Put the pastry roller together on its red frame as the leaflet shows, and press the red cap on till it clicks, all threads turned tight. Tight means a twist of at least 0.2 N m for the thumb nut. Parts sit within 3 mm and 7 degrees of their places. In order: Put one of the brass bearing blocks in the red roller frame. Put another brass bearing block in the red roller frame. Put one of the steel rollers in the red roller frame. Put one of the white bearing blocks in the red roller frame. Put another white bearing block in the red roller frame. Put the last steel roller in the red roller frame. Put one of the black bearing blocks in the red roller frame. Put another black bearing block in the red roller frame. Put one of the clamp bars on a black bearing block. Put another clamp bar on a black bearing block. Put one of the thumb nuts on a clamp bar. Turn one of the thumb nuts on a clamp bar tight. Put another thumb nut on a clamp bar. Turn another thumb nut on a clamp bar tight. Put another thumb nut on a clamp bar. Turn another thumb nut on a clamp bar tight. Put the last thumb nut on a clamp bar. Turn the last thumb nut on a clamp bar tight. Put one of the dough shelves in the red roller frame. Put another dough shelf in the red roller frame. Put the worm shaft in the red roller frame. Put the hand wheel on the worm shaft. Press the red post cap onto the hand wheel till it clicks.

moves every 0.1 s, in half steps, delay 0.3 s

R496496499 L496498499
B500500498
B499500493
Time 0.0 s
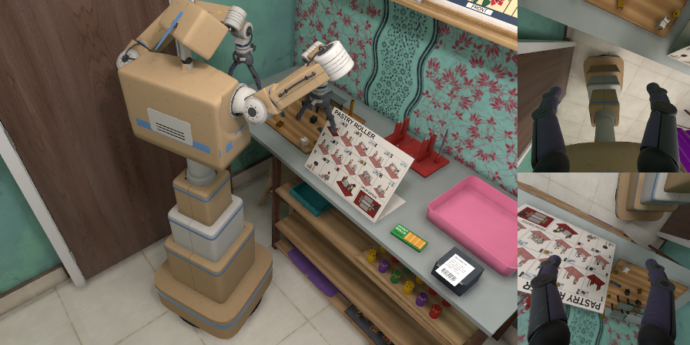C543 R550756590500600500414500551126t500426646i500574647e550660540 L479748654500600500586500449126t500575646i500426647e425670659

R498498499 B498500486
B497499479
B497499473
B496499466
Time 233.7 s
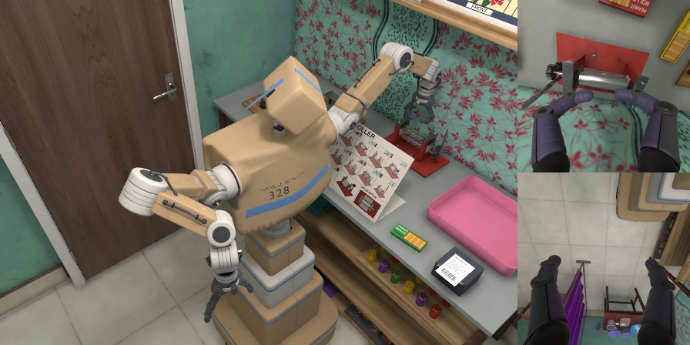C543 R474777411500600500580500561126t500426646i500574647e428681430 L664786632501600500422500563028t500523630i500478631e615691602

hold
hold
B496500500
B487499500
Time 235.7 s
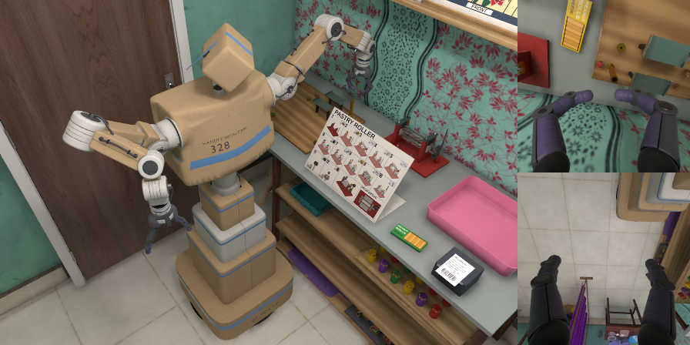C543 R418777473500600500580500560126t500426646i500574647e372681492 L607786695500600500420500560028t500523630i500478631e560691664

B467498499
B476498499
B485499500
hold
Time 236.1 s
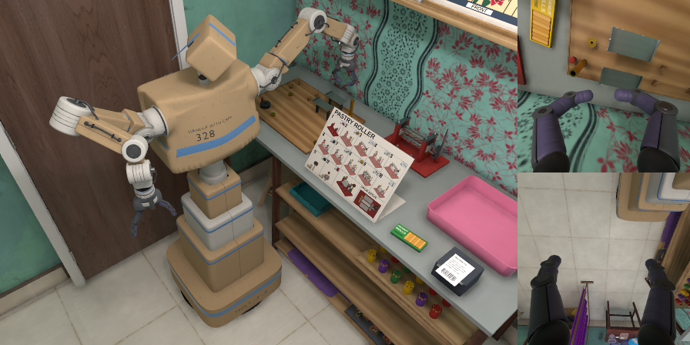C543 R406777487500600500580500560126t500426646i500574647e362681504 L595786708500600500420500560028t500523630i500478631e549691675

hold
hold
hold
hold
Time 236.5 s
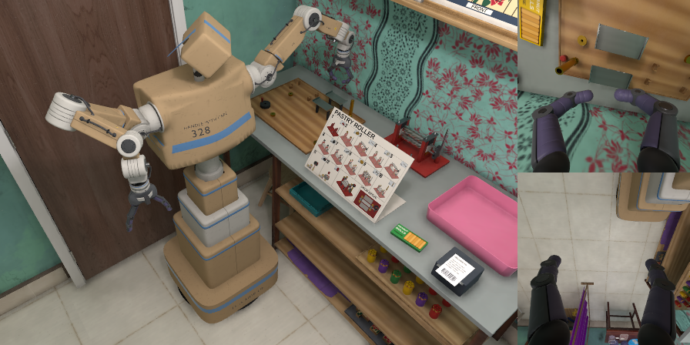C543 R403777491500600500580500560126t500426646i500574647e357681509 L592786712500600500420500560028t500523630i500478631e545691681

hold
Lt500502503i500498503
Lt500513512i500486512
Lt500532518i500467517
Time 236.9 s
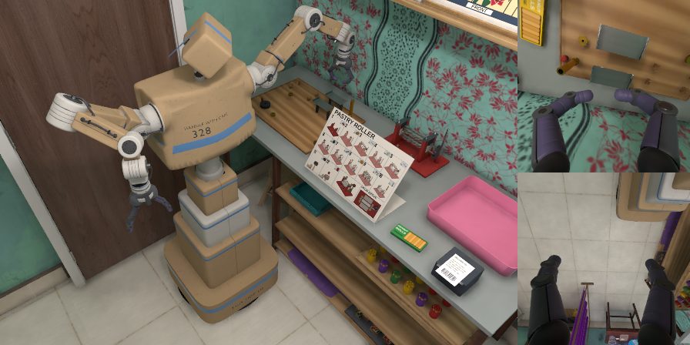C543 R403777490500600500580500560126t500426646i500574647e357681509 L592786712500600500420500560028t500523630i500478631e545691681

Lt500542513i500458512
Lt500536504i500464504
Lt500521498i500479499
hold
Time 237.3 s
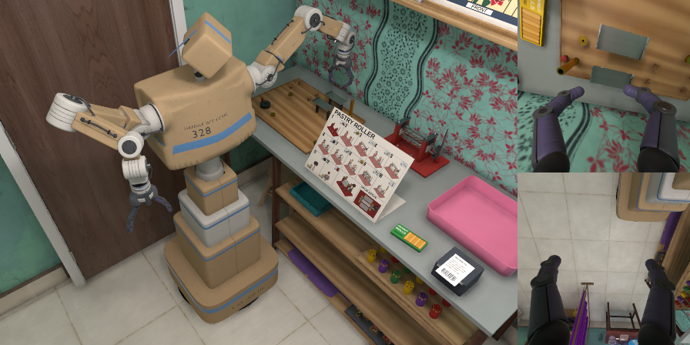C543 R403777490500600500580500560126t500426646i500574647e357681509 L592786711500600500420500560074t500546646i500455646e545691681

hold
L494498502t500499500i500501500
L481504511500492500500t500486500i500512500
L464510525500484500500t500487500
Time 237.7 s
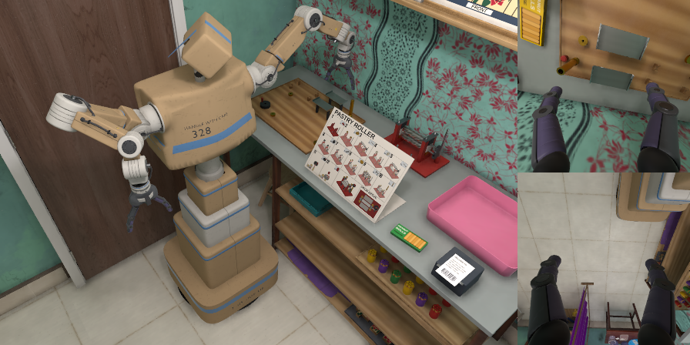C543 R403777490500600500580500560126t500426646i500574647e357681509 L592786711500600500420500560126t500574646i500426647e545691681

L441520542500474500500t500489499i500510499
L421528556500466500500t500494499i500510499
L409534565500460498500t500495500i500511500
L405534567500458500500t500495500i500512500
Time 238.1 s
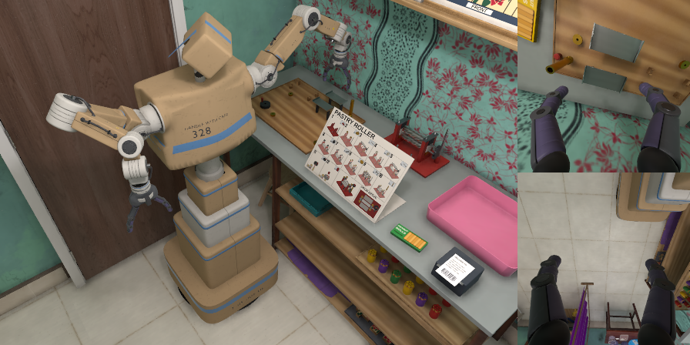C543 R403777490500600500580500560126t500426646i500574647e357681509 L587789715500600500415500553108t500562646i500437647e543691683

L403536567500456500500t500494500i500512500
L402536569502456500500t500493500i500512500
L405534565502458500500t500492500i500512500
L405534567500458500500t500492500i500512500
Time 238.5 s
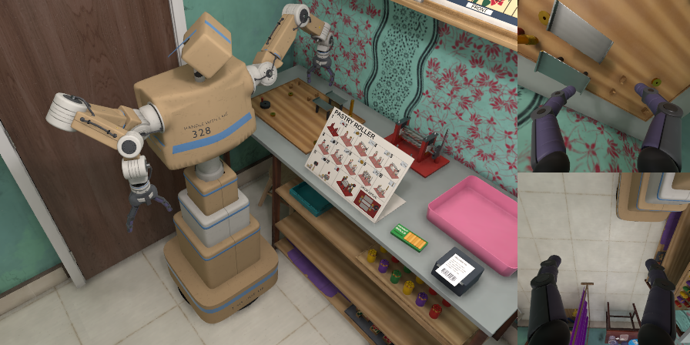C543 R403777490500600500580500560126t500426646i500574647e357681509 L566798731501600500402501521085t500554646i500452647e530694695

L411534561500460500500t500492500i500512500
L422532554502464502500t500492500i500510500
L441526542502474502500t500491500i500505500
L458524529502482500500t500488500i500504500
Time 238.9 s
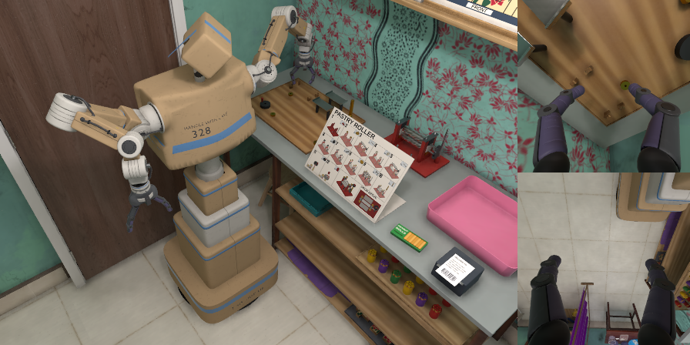C543 R403777490500600500580500560126t500426646i500574647e357681509 L548805744501600499400501494064t500545646i500464647e522699702

L477522516502488500500t500492500i500501500
L489520507t500497499i500509498
L496516502t500496500i500501500
L498512500t500494499i500508498e508508501
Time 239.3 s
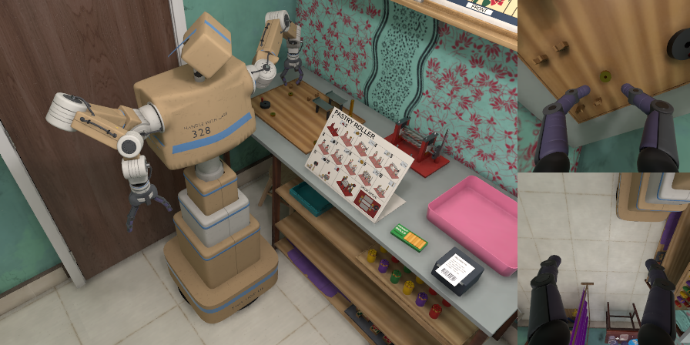C543 R403777490500600500580500560126t500426646i500574647e357681509 L537812752500600500403500476044t500533646i500472647e515707707

L498508500t500497501i500497501
L500504498500500500500
L500500500
hold
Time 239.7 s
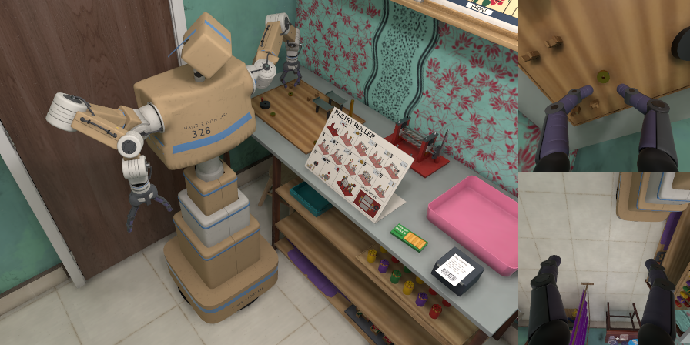C543 R403777490500600500580500560126t500426646i500574647e357681509 L536816752500600500403500475033t500527645i500478646e516710708

L498498500
L498498498
L498500498
L500514500
L500530500e495532510
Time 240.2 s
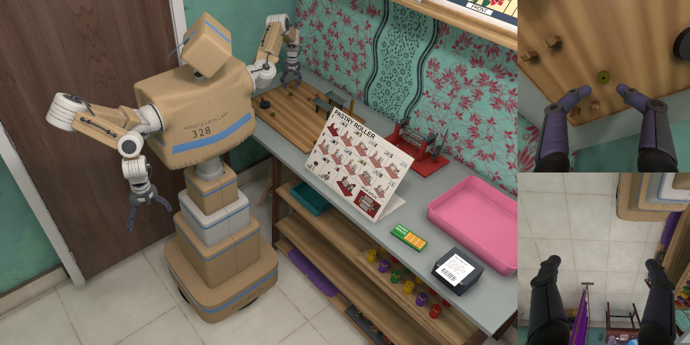C543 R403777490500600500580500560126t500426646i500574647e357681509 L536816752500600500403500475038t500528646i500473647e516711708

L500536498e489538511
L498536498
L498526500
L498518498
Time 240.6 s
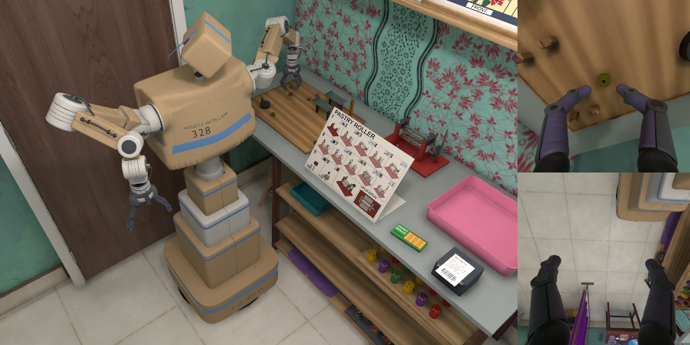C543 R403777490500600500580500560126t500426646i500574647e357681509 L536822752500600500403500475038t500528646i500473647e514716710

L500512500e496520504
L498508500
hold
hold
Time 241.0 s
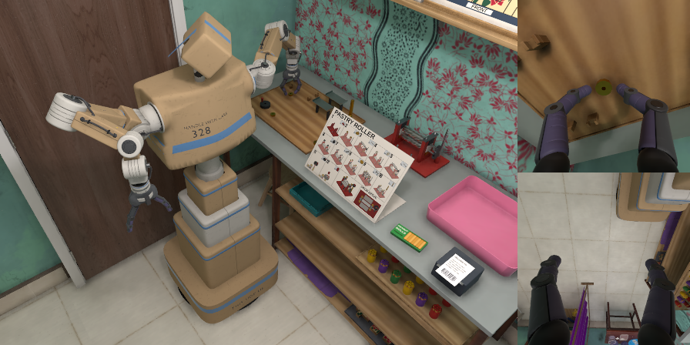C543 R403777490500600500580500560126t500426646i500574647e357681509 L536827752500600500403500475038t500528646i500473647e515720710

hold
L500498498t500488500i500512500
Lt500496499i500505499
Lt500496500i500504500
L498492498t500496500i500501500
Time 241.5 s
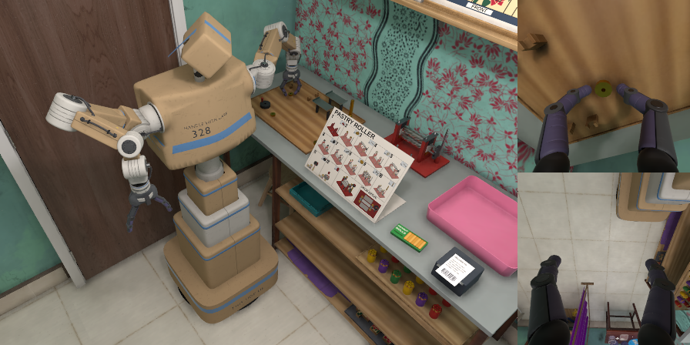C543 R403777490500600500580500560126t500426646i500574647e357681509 L536828752500600500403500475037t500527646i500474647e514722711

L500474498t500492498i500509497e492490501
L500454498t500489496i500516494
L502440496500504500500t500487495i500520493
L511432491500510500500i500514495
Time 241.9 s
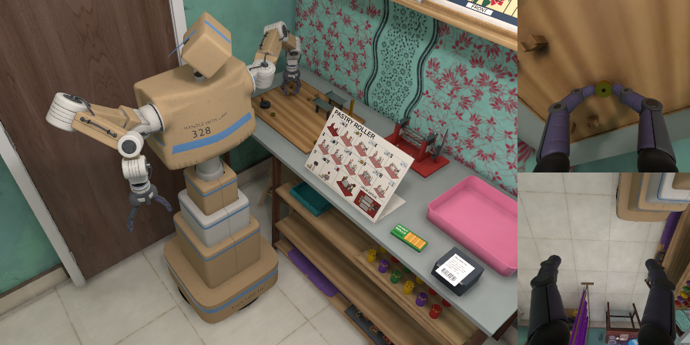C543 R403777491500600500580500560126t500426646i500574647e357681509 L536827752500600500403500475024t500519646i500479647e514722711

L534434479500524500500t500506503i500492504
L559436464500540500500t500507503i500490505
L580442452498556500500
L593446445498566500500t500502501
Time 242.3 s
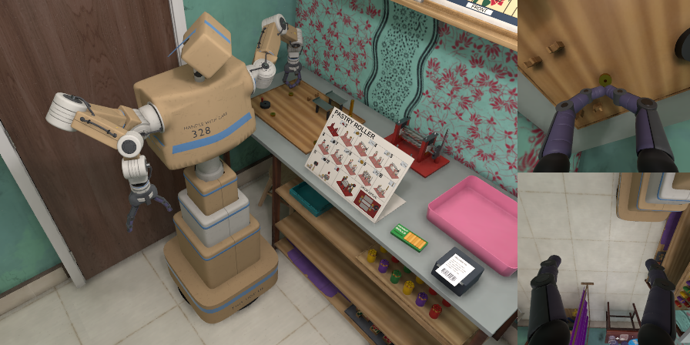C543 R403777491500600500580500560126t500426646i500574647e357681509 L539814751500600501402500480000t500509643i500495642e512713710

L599448441498570500500
L599448441498570500500
L599448441500570500500
L597448443500568500500
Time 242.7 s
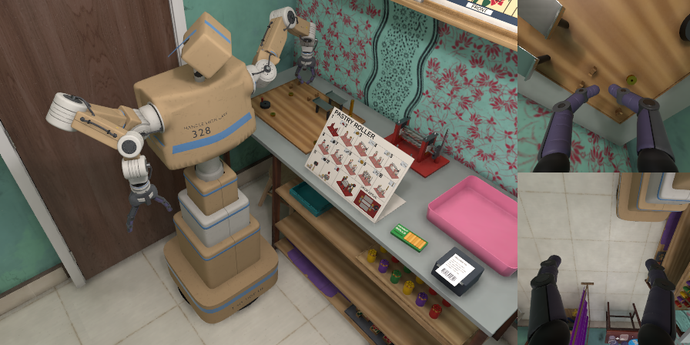C543 R403777490500600500580500560126t500426646i500574647e357681509 L559801739500600500404500529013t500515646i500486646e524700702

L584452448498560500500
L570460457498552498500
L553470468498538498500
L532478480498524498500
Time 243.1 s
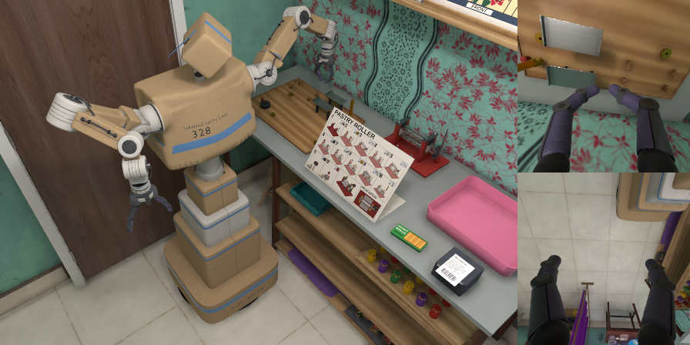C543 R403777490500600500580500560126t500426646i500574647e357681509 L580791727499600501430499571013t500516646i500486646e537695691

L515488491498512498500
hold
L498496500500500500500
L496496500
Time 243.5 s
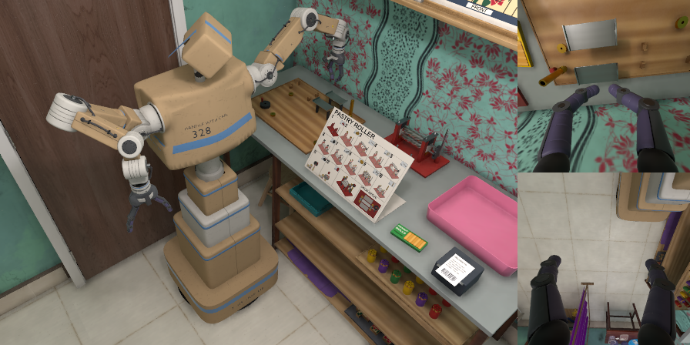C543 R403777490500600500580500560126t500426646i500574647e357681509 L588786722500600500446500584013t500516646i500486646e541695687

hold
Lt500506500i500493500
Lt500512500i500487500
hold
hold
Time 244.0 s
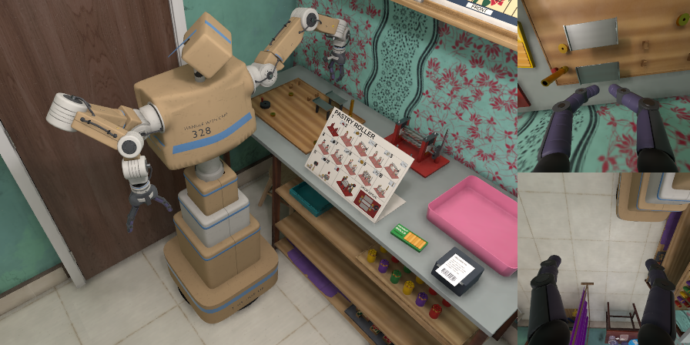C543 R403777490500600500580500560126t500426646i500574647e357681509 L588786721500600500447500585013t500516646i500486646e542695687

hold
hold
hold
hold
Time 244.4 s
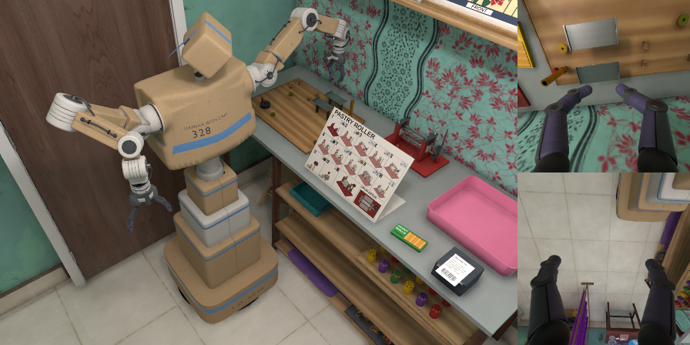C543 R403777490500600500580500560126t500426646i500574647e357681509 L588786721500600500447500585038t500527646i500473646e542695687

hold
hold
L498498502
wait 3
L479504510500488500500
L458514525500474500500
L433526539500456500500
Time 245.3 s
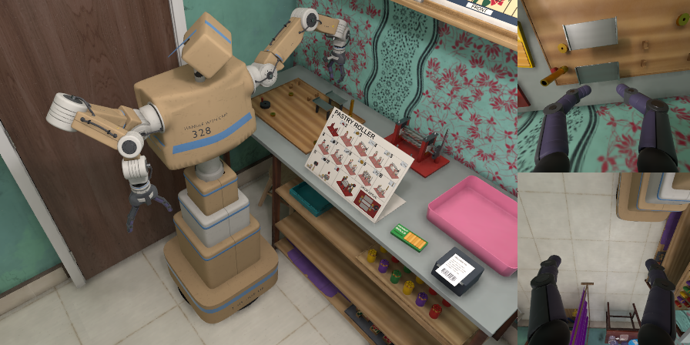C543 R403777490500600500580500560126t500426646i500574647e357681509 L588787722500600500447500585038t500527646i500473646e542695687

L412534551500440500500
L399540558500432500500e442512544
L395542560500430500500
L395542560502428500500
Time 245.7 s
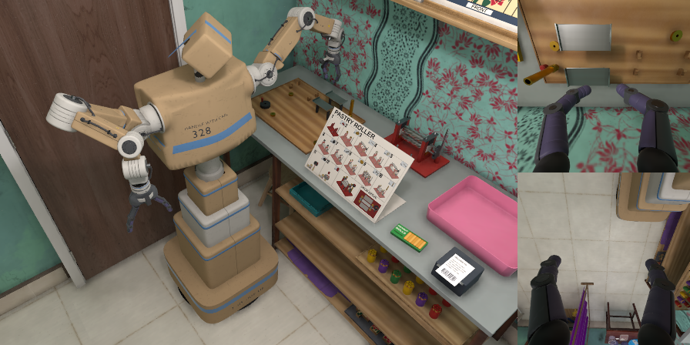C543 R403777490500600500580500560126t500426646i500574647e357681509 L580790726500600500432500573038t500527646i500473646e537696691

L397542558502430500500
L401540557500432500500
L410538551500438502500
L429534541502452502500
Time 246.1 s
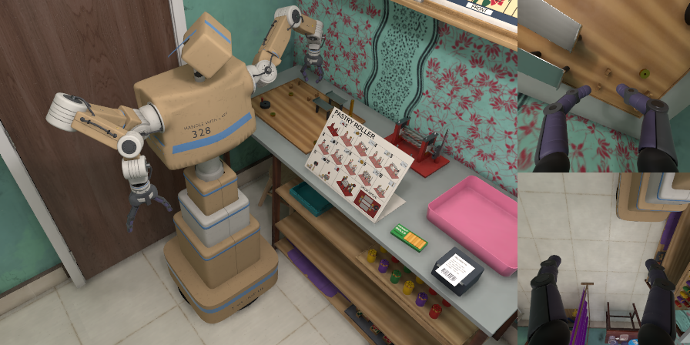C543 R403777490500600500580500560126t500426646i500574647e357681509 L559800739500600500404500529038t500527646i500473646e524700701

L450530528502466500500
L469524516502480500500
L483522507502490500500
L494518504
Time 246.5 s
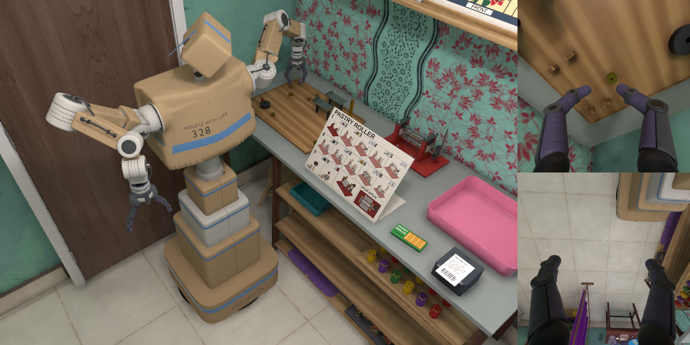C543 R403777491500600500580500560126t500426646i500574647e357681509 L539810751500600500402500482038t500527646i500473646e512710709

L500512500
L500510498
L500506500500500500500
hold
